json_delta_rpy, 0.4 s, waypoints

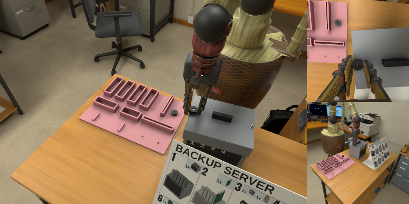R 532 62 209, 0 0 -100, -34 94 0, 24. Camera 991 269 737, -54 -43 -72, -64 77 2

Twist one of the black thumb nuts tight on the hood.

{"arm": {"position": {"x": 0.3, "y": 0.7, "z": 1.0}, "rotation": {"roll": 0.1, "pitch": -0.1, "yaw": -1.4}, "grip": 0.28}}
